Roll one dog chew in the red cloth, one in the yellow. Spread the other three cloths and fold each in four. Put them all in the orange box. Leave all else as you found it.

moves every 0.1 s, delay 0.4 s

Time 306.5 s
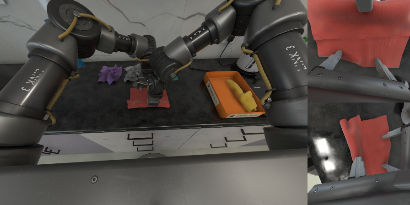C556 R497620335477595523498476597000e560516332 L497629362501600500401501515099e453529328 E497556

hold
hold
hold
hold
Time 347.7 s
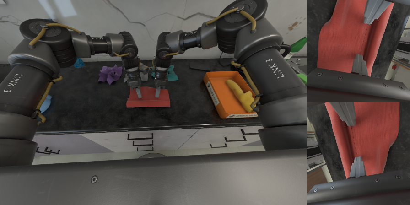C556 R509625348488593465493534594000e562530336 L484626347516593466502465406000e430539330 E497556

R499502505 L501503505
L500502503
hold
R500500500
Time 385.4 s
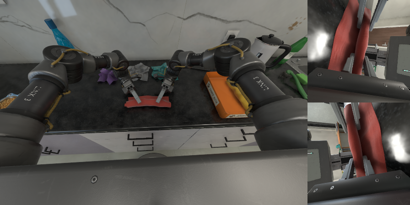C556 R509622334454542422498587549026e574554337 L485622333554542427502412452029e427556329 E497556

L499500500511500501500
L499499501514500501503
L498500501515500501500e469496493
L499499501516500501505
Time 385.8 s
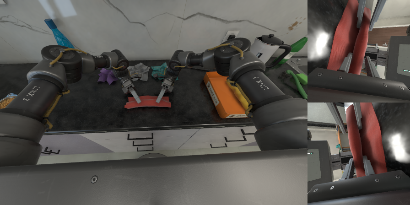C556 R509622334454542422497587548026e574554337 L485622333554545428503414448039e423556329 E497556

L499500501516500501500
L500499501517500500500
L499500501518500500500
L499499500519500501503
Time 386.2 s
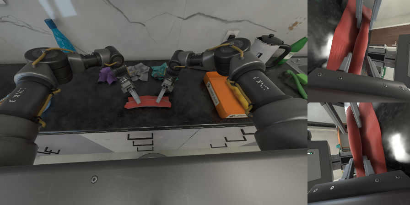C556 R509622334454542422497587548026e574554337 L484622334553558438504425434044e412555326 E497556

L499499500519500501500
L500499500519500501500
L500500500519500501500
L500500500519500501500
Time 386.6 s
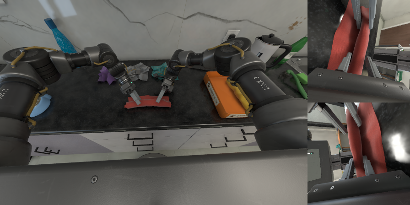C556 R509622334454542422497587548026e574554337 L484621334552571453504443418047e402553323 E497556

L500500499519500501500
L500500499519500501500
L500501500519500501500
L501501500519500500500
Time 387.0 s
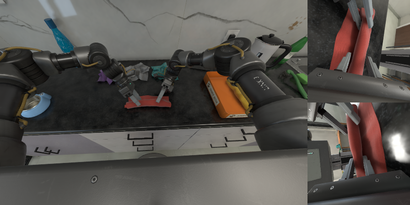C556 R509622334454542422497587548026e574554337 L484621334551582473505466406047e395552320 E497556

L501501500519500501500
L500501500518500501500
L500501500518500501500
L501502500518500501500e499502499
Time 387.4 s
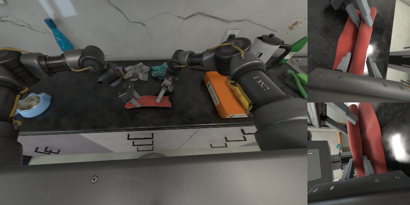C556 R509622334454542422497587548026e574554337 L484621334550587495505492400047e391552318 E497556

L501501500517500501500
L501501500516500501500
L501501500515500500500
L501501501515500501500
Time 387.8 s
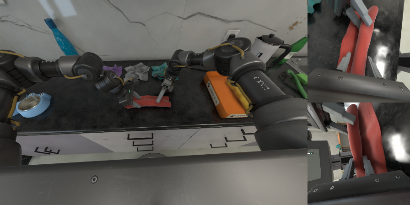C556 R509622334454542422497587548026e574554337 L484622334549586517505516402047e390553317 E497556

L500501501514500501500
L501501501512500501500
L501501500507500500500
hold
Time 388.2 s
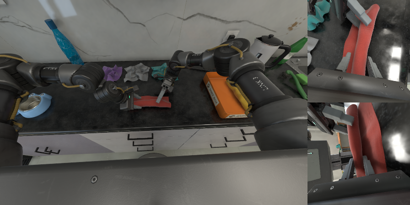C556 R509623334454542422497587548026e574554337 L484623334548580535505537407047e390556317 E497556

L500500500
hold
hold
L500500500500500500496
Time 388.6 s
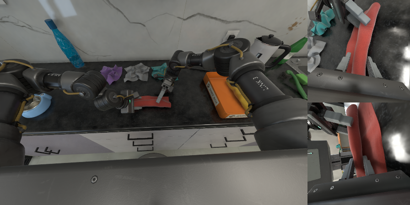C556 R509623334454542422497587548026e574554337 L485623335547575546505550413047e391560317 E497556

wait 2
L500500500500500500496
hold
L500500500500500500496
hold
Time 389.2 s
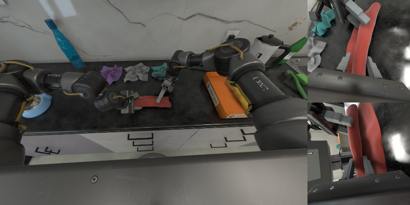C556 R509623334454542422497587548026e574554337 L485623335547575546505550413043e390560316 E497556

L500499499500500500496
hold
L500500500500500500496
L500500500
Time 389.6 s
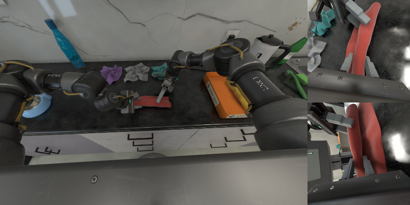C556 R509623334454542422497587548026e574554337 L485624335547575546505550413036e390560316 E497556

L500500500500500500496
hold
hold
hold
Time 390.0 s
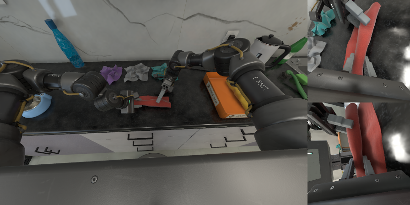C556 R509623334454542422497587548026e574554337 L485623335547575545505549413028e390560316 E497556

L500500500500500500496
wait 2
R500499500500500500513
hold
R500498499
R500498499502500501500
R500498500505500501500
R501498500508500501515
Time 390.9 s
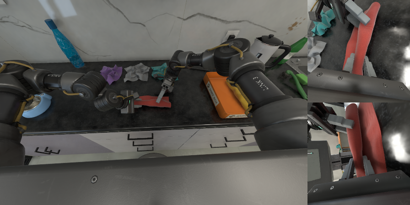C556 R509622334454542422498588548026e574554337 L485623335547575545504550413026e390560316 E497556

R501499501512500501500
R501500501514500501500
R501500501515500501500
R501499501515500501500
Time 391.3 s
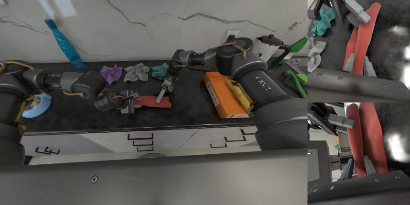C556 R509622334454546424497585553041e577553337 L485624335547575545504549413026e390560316 E497556

R501499501516500501500
R501499501517500501504e521487497
R501500500518500501500
R501500500518501501506
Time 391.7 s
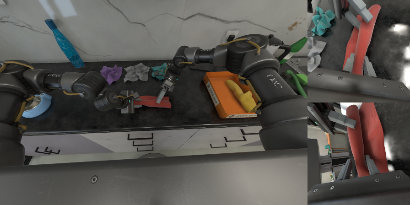C556 R509622335453559434496573569041e585550336 L485624335547575545504549413026e390560316 E497556

R501500500519500501500
R500499500519500501500
R500499500519500501500
R500500500519500501500e511490495
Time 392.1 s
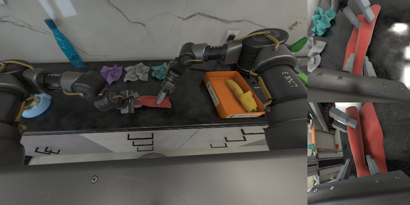C556 R509621335452572450496554584047e593545335 L485623335547575545504549413026e391559317 E497556

R500501500520500501500
R500501500520500501500
R500501500519500501500
R500501500519500501500
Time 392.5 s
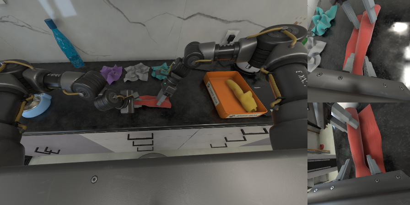C556 R509621335451582471495531595047e599541333 L485623335547575545504549413026e391559317 E497556

R500501500519500501500
R500500500518501501500
R499500500518501501500e500497500
R499501500517500501500
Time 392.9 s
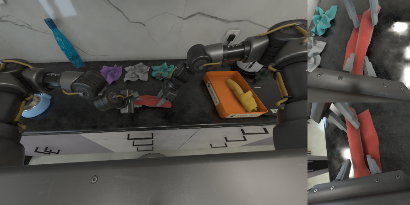C556 R509621335450586493495505600047e602539331 L485623335547575545504549413026e391559317 E497556

R499501500517500500500
R499502500516500500500
R499501501516500501500
R499501501515500501500
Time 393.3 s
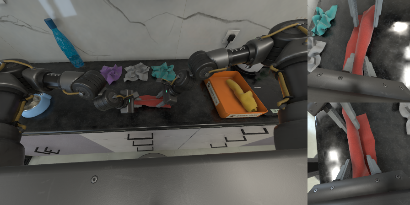C556 R509622335449585514495481598047e602539331 L485623335547575545504549413026e391559317 E497556

R500501501514500501500
R499501501512500500500
R499501500507500500500
R499501500503500500500
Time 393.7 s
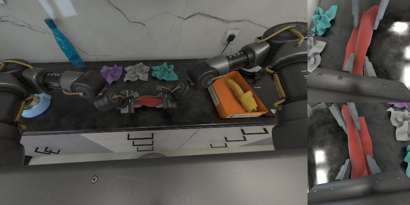C556 R509622335448579532496460592047e601542332 L485623335547575545504549413026e391559317 E497556

hold
hold
hold
R500500500500500500496
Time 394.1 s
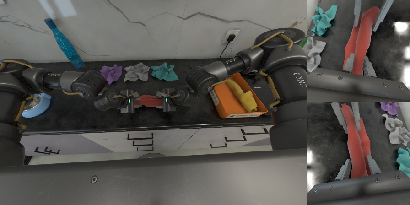C556 R509623336448575541496450587047e599545333 L485623335547575545504549413026e391559317 E497556

hold
hold
R500499499500500500496
hold
R500500500500500500496
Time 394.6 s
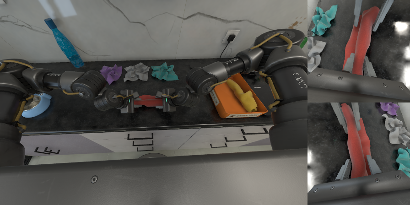C556 R509623336448575541496450587046e599545333 L485623335547575545504549413026e391559317 E497556

hold
R500500500500500500496
hold
R500499500500500500496
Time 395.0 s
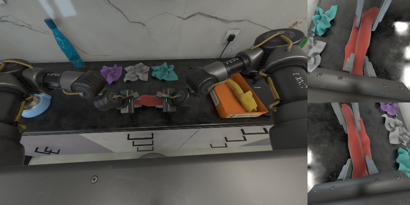C556 R509623336448575541496450587035e599545333 L485623335547575545504549413026e391559317 E497556

R500500500
R500500500500500500496
hold
R500500499500500500496
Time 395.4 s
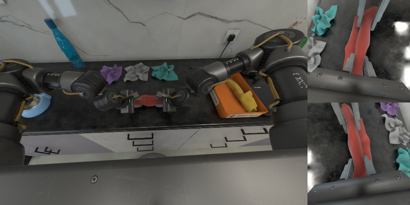C556 R509623336448575541496450587028e599545333 L485623335547576545504549413026e391559317 E497556

hold
hold
hold
hold
R500501500494499499500 L501499500495500499500
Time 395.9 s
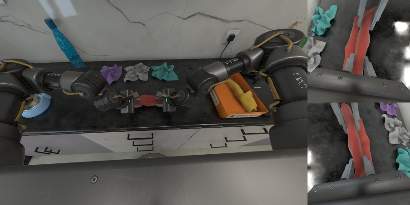C556 R509623336448575541496450586027e599545333 L485623335547576545504549413026e391559317 E497556

R500501500489499499500 L501499500490500499500
R500501500485499499500 L501499500486500499500
R500501499483499499500 L501500500484500499500
R500501499481499499500e503487498 L500500500482500498500
R500500499480499498500 L500499500481500498500
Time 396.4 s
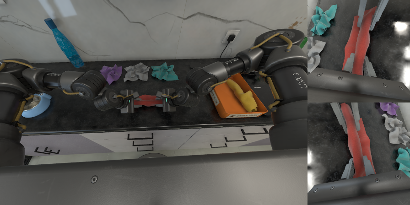C556 R509623336448577538496454589027e600544332 L485623335548577542505546411026e391557317 E497556

R500501499480499498500 L500499499480500498500
R500501498480499498500 L500500499480500499500e504493503
R501500498480499499500 L500500500481500499500
R501499499480499499500 L501500500481500499500
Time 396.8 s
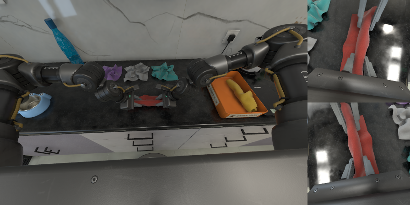C556 R509623336449584519495475597027e601540332 L485623335549584524505525403026e390554317 E497556

R500499499480499499500 L500499500480500499500
R499499498480499499500 L499500499480500499500
R500499498480500499500 L499499499480500499500
R500499498480500499500 L500499499480500499500
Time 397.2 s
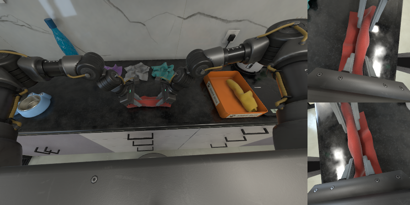C556 R509623335450587496495502600027e600539332 L485622334550586501505499400026e392552318 E497556

R501499499480500499500 L500499499480500499500
R500499499481500499500e486507505 L500499499481500499500
R500499499481500499500 L500499500481500499500
R500499499480500499500 L500499499480500499500
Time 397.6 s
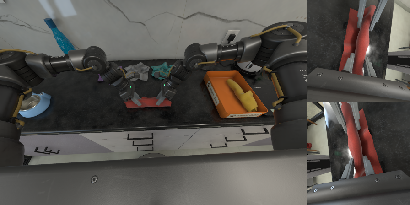C556 R509623335452583472495529596027e597542333 L485622334552583478505472404026e396553320 E497556

R500498499479500499500 L500499499479500499500
R500498499479500499500 L500498500479500499500
R500498499480500499500 L500498500479500499500
R500498499480500500500 L500498499480500499500
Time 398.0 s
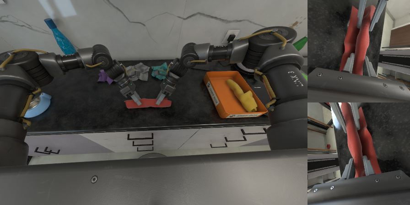C556 R509623335453574452496553585027e591546335 L485622334553573457504448415026e403555323 E497556

R500498499481500500500 L500498499482500499500
R500498499483499499500 L500498499483501500500
R500499499486499499500 L500498499486501500500
R500499499489499499506 L500499499488501500500
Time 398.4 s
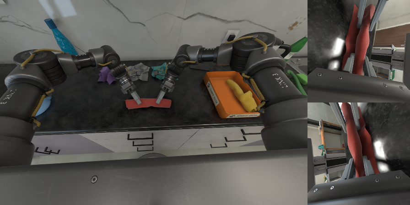C556 R509622335454558433497575567027e583551337 L485622334554558439503426433026e414557327 E497556

R500499500493500500500 L500499500493500499500
hold
hold
hold
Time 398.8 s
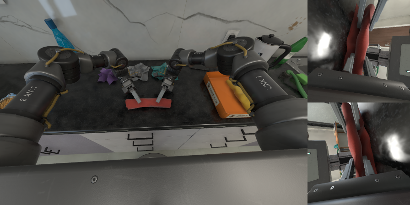C556 R509622334454542422498587548026e573554337 L485621333554543428503413450026e427556329 E497556

hold
hold
L500499499500500500513
L500499498
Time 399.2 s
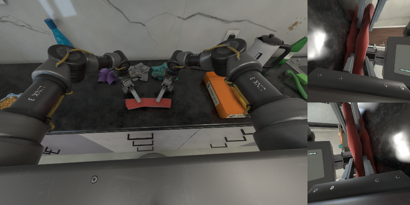C556 R509621335454539420498590544026e572555337 L485621334554539426502411454026e429556330 E497556

L500498498
L500498498501501500510
L500499499504501501500e489496499
L500499500508500501500
L499499501511500500500
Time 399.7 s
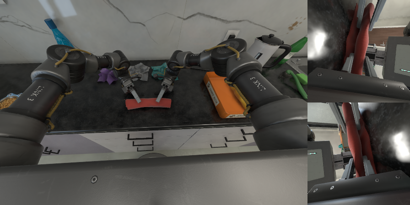C556 R509622335454539420498589545026e572555337 L485621333554539426502411454039e428556330 E497556

L498500501513500500503
L499500501514500501500
L499500501515499501500
L499499501515500501500
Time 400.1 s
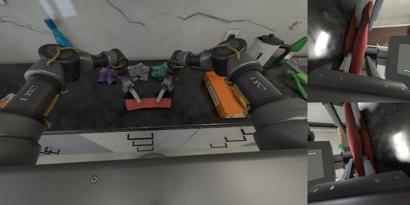C556 R509621335454539420498589545026e572554337 L485620333553546429502416446040e422555329 E497556

L499500501516500501503
L500499501517500501500
L499500501517500500500
L499500501517500500500
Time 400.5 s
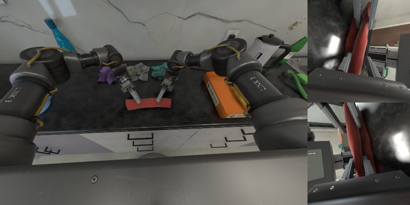C556 R509621335454539420498589545026e572554337 L484621334553560440504428431043e411555326 E497556

L499500500518500501503
L500499500518500501500
L500499500518500501500
L500500500518500501500
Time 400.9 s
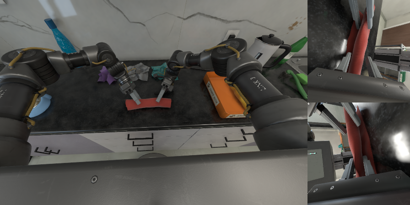C556 R509621335454539420498589545026e572554337 L484621334552573455504445416046e402554323 E497556

L500500500519500501500e486495492
L500501500519500500500
L500501500518500500500
L500501499518500501500
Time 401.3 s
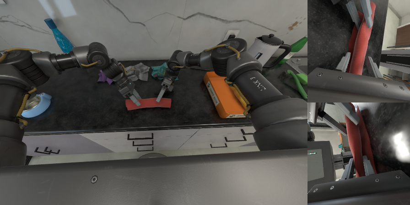C556 R509621335454539420498589545026e572554337 L484621334551582474505468405049e396553320 E497556

L500500500518500501500
L500500500518500501500
L500501500517500501500
L501502500517500501500e498501499
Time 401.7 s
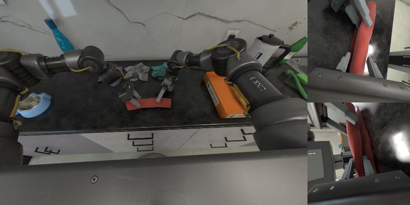C556 R509621335454539420498589545026e572554338 L484621334550586496505493400049e391552318 E497556

L501502500516500501500
L501501501516500500500
L501501500515500500500
L501501501514500501500
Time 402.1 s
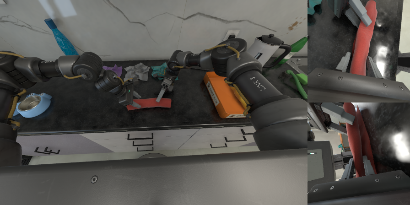C556 R509622335454539420498589545026e572555338 L484621334549586517505516401049e390553317 E497556

L501501501514500501500
L501501501513500501500
L501501501511500500500
L501501500507500500500
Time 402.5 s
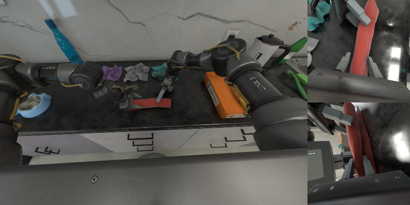C556 R509622335454539420498589545026e572555338 L484622335548581534505536407049e390556316 E497556

hold
hold
L500500500
hold
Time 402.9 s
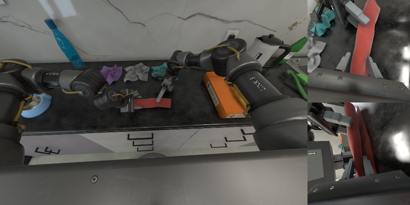C556 R509622335454539420498589545026e572555338 L485622335548575545504549413049e390560316 E497556

L500500500500500500496
hold
L500500500500500500496
L500500500500500500496
hold
L500500499500500500496
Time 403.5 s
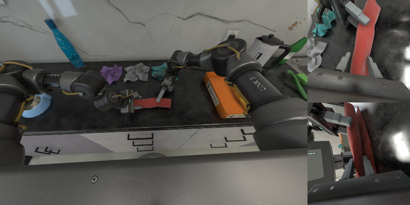C556 R509622335454539420498589545026e572555337 L485622335548575546504550413045e390560316 E497556

hold
L500500500500500500496
hold
L500499500500500500496
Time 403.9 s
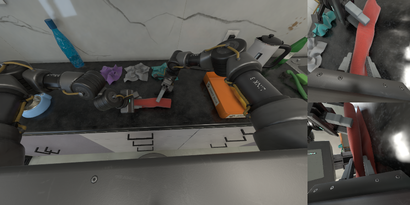C556 R509622335454539420498589545026e572555337 L485623335548575546504550413037e390560316 E497556

hold
L500500500500500500496
hold
L500500501500499500496
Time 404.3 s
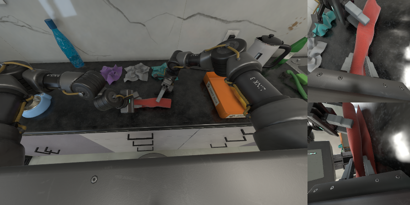C556 R509622335454539420498589545026e572555337 L485623335548575546504550413031e390560316 E497556

hold
hold
hold
hold
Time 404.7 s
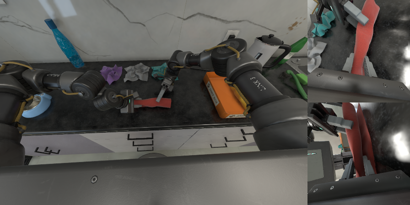C556 R509622335454539420498589545026e572555337 L485623335548575545503549413028e390560316 E497556

R500498497500499501514
R500498496
R500497496501500501500
R500497497501500501500
R500498498504500502500
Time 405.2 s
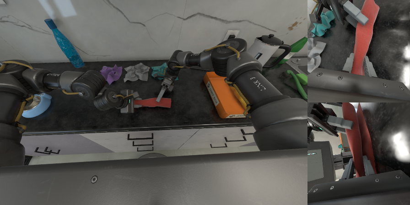C556 R509622335454539420498589545027e572554337 L485623335548576545503549413028e390560316 E497556

R500499499507499502516
R501499500511499501500 L500500500501500500496
R501499501513500501500
R501499501514500501500 L500499499500500500500
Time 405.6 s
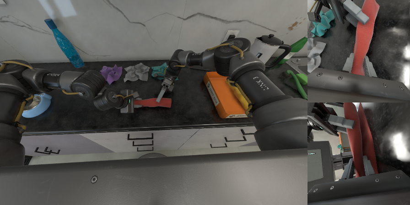C556 R509621334454541421498588548038e575554337 L485623335548575545504550413027e390560316 E497556

R501500501514500501500
R501500501515500501500
R501500501516500501504e520488495 L500500500
R501499501517500501500
